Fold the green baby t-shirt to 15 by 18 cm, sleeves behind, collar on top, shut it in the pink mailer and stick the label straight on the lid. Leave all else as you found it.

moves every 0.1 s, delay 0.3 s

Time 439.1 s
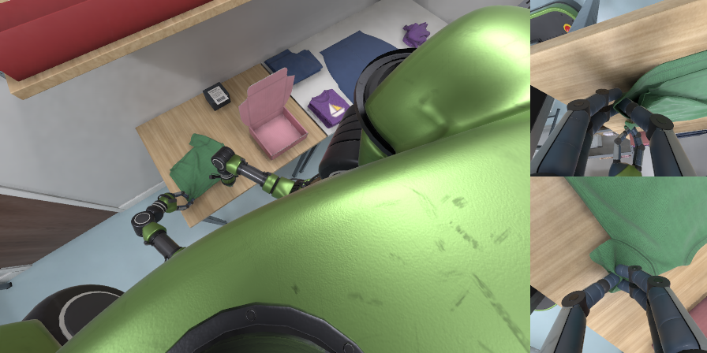C572 R457720320489595529488470595000t500493646i512504647m488504647e535653280 L407720290547584526472486595000t500505646i512496647m488498647e454653211

R511499485503502501500 L507499489
R511499484503502501500 L508499490
R510500485503502502500 L507499490
R511500484503501502500 L507500490
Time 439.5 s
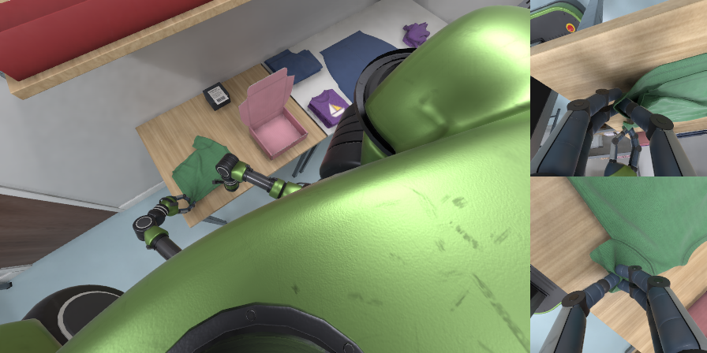C572 R460720315488594533491466593000t500493646i512504647m488504647e542654276 L410720286547584526472486595000t500505646i512496647m488498647e458653209

R510500485503501502500 L507500490
R510500486502501502500 L507500491
R508499489502501502500 L506499492
R506499491 L505499494
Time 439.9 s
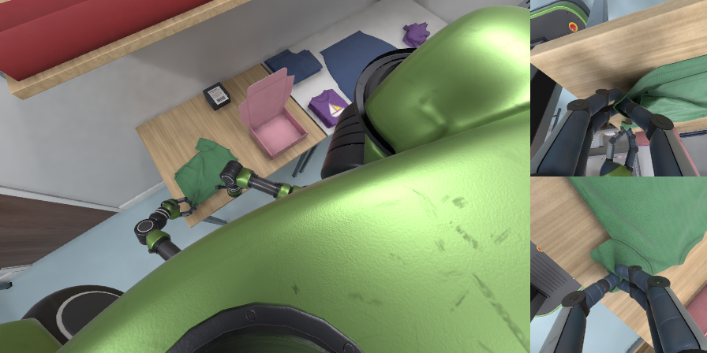C572 R463720310487592537493462592000t500493646i512504647m488504647e548653274 L412720283547584526472486595000t500505646i512496647m488498647e461652207

R504500493501501500500 L504500495
R503500496501501500500
hold
hold
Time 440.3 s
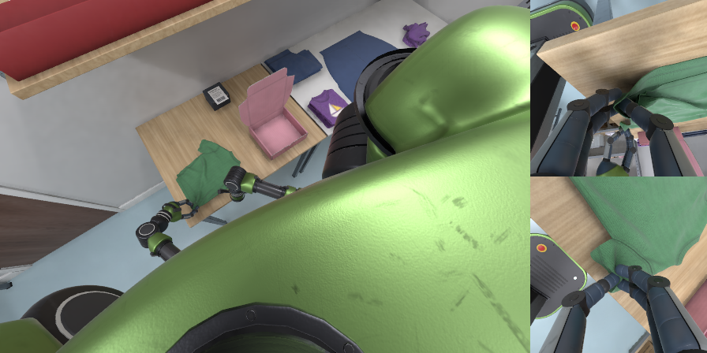C572 R466720306486591539495460591000t500493646i512504647m488504647e554652272 L414720280547584526472486595000t500505646i512496647m488498647e463652206

hold
Lt500478487i500518490m500518490
Lt500493494i500505495m500504495
Lt500510499i500490499m500488500
Lt500516500i500487499m500486499
Lt500517502i500484501m500482501
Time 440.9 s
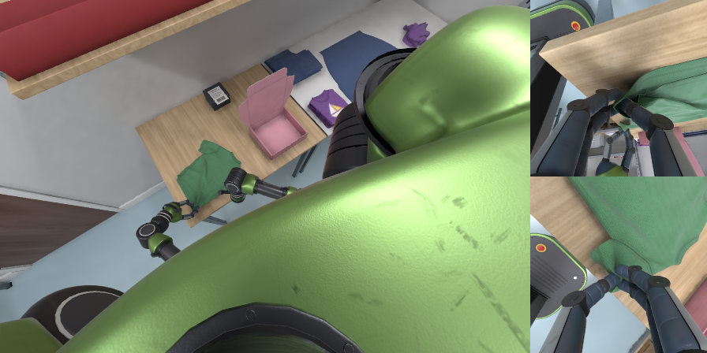C572 R466720305486591540496459591000t500493646i512504647m488504647e555652272 L414720280547584526472486595000t500505646i512496647m488498647e464652206

Lt500509501i500490501m500489500
Li500496500
Lm500499500
Lt500499500
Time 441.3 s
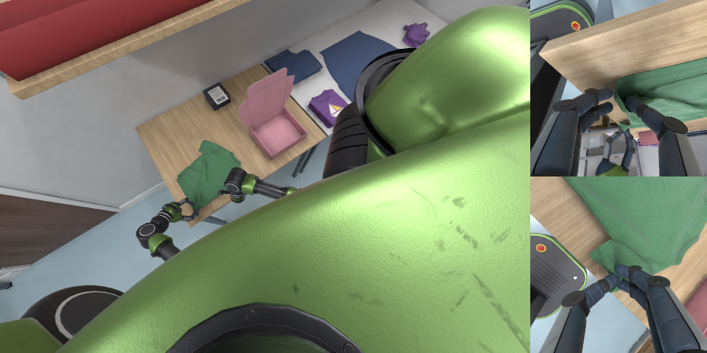C572 R466720305486591540496459591000t500493646i512504647m488504647e555652272 L414720280547584526472486595021t500521645i512482646m488483646e464652206

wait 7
L497496497
L494492494
L489487490
L487484488
L487483489
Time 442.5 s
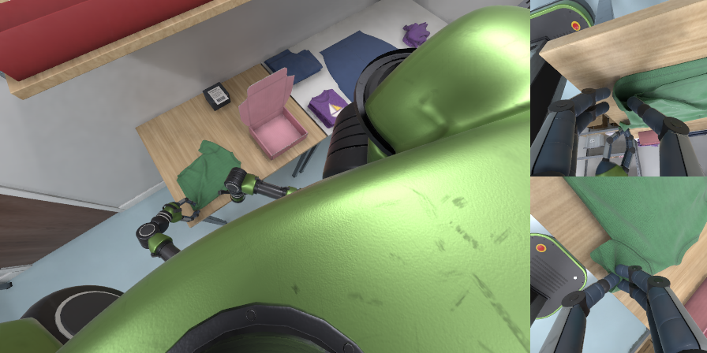C572 R466720305486591540496459591000t500493646i512504647m488504647e555652272 L414720280547584526472486595024t500521645i512480646m488480646e464652206

L489483492498499502500
L493484497496498506500
L496485500493498510500
L499486503492497512500
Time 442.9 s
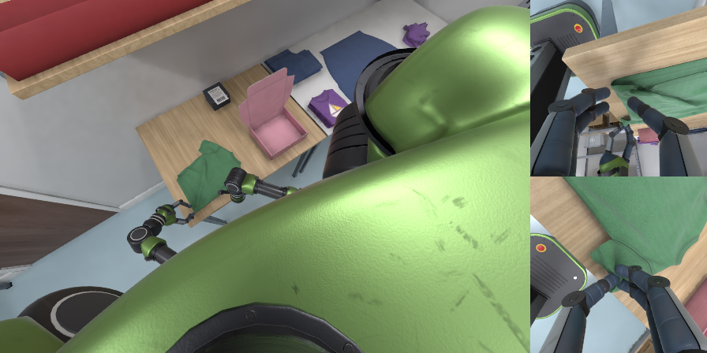C572 R466720305486591540496459591000t500493646i512504647m488504647e555652272 L410716277547584527472486595024t500521645i512480646m488480646e464652208

L501487505491497513500
L503489507492497513500
L504490509492497513500
L506491511492497513500
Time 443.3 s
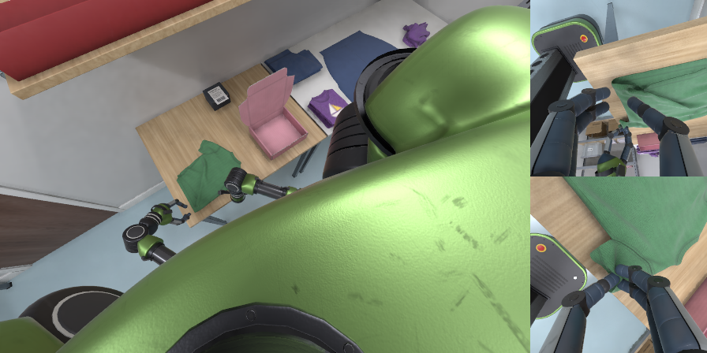C572 R466720305486591540496459591000t500493646i512504647m488504647e555652272 L407710276538590522470490595024t500521645i512480646m488480646e466651205

L508493514492497513500
L509495515492497512500
L510496515494498510500
L509497512496498508500
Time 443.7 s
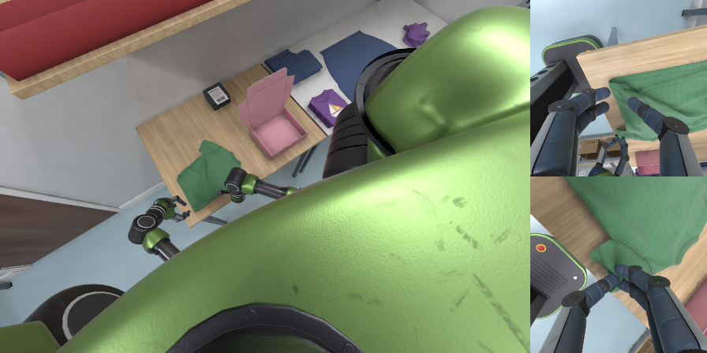C572 R466720305486591540496459591000t500493646i512504647m488504647e555652272 L408707278524596514468494595024t500521645i512480646m488480646e467650199

L508498510497499506500
L505499506
hold
hold
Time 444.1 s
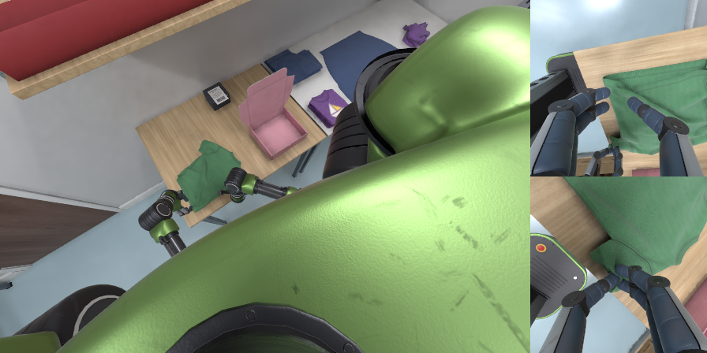C572 R466720305486591540496459591000t500493646i512504647m488504647e555652272 L411705284509599505466499594024t500521645i512480646m488480646e463650195

hold
L502502500
L503505500500500501500
L504508500499501501500
L504511501499502502500
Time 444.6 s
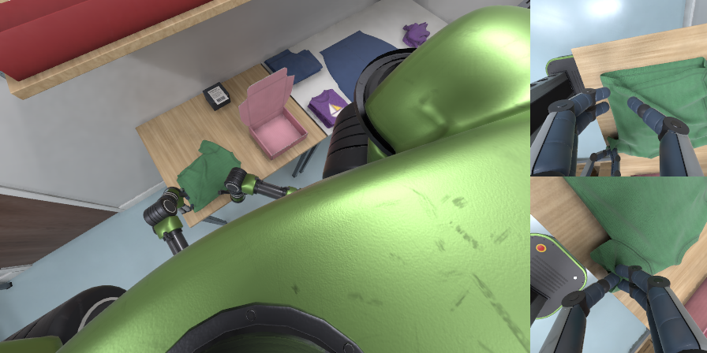C572 R466720305486591540496459591000t500493646i512504647m488504647e555652272 L412705285506600503465499594024t500521645i512480646m488480646e462650195

L504515501499502502500
L505518501499502502500
L505520501499502503500
L505520501499502503500
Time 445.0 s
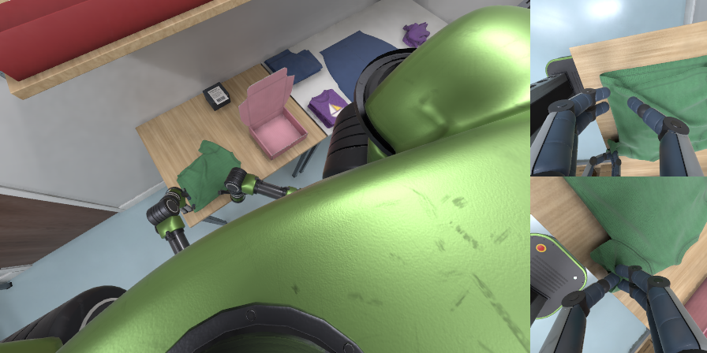C572 R466720305486591540496459591000t500493646i512504647m488504647e555652272 L413708286505600502466500594024t500521645i512480646m488480646e461650194

L503520500499502503500
L502519500
L501518500500501501500
L501516500
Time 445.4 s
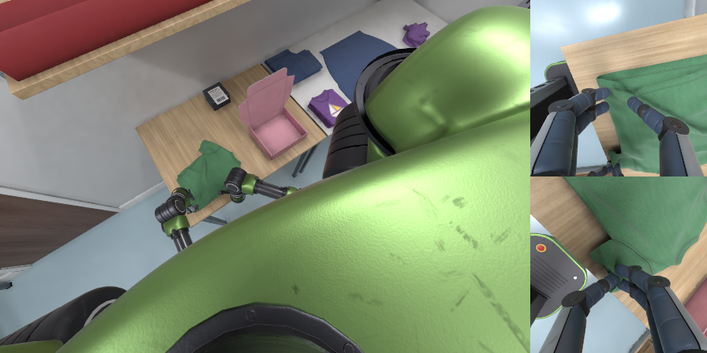C572 R466720305486591540496459591000t500493646i512504647m488504647e555652272 L414714286502600501468500595024t500521645i512480646m488480646e460650194

L500512500
L501508499
L501504499
L501502499
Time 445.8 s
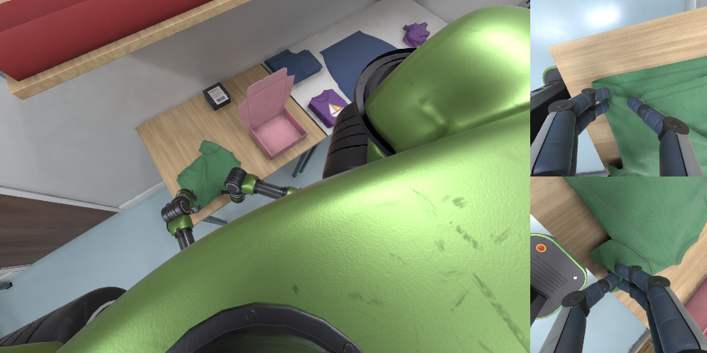C572 R466720305486591540496459591000t500493646i512504647m488504647e555652272 L414721286500600500470500595024t500521645i512480646m488480646e459651194

hold
hold
L500501500t500495500i500504500m500504500
L500501501
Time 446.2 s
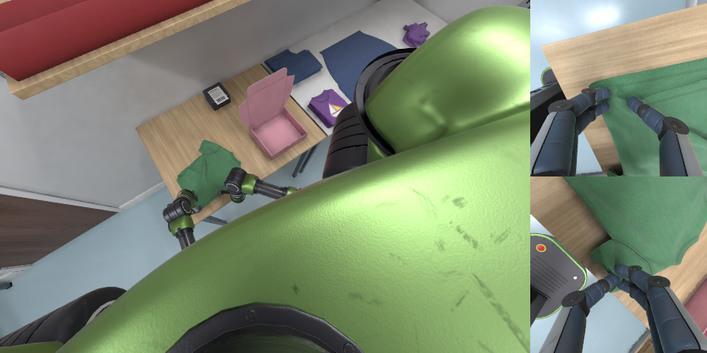C572 R466720305486591540496459591000t500493646i512504647m488504647e555652272 L414723286500600500470500595023t500520645i512480646m488480646e459651195

L500501502m500504500
L500501502t500495500i500504500m500505500
L500501502
L500501502t500496500i500504500m500505500
L500501502t500496500i500504500m500505500
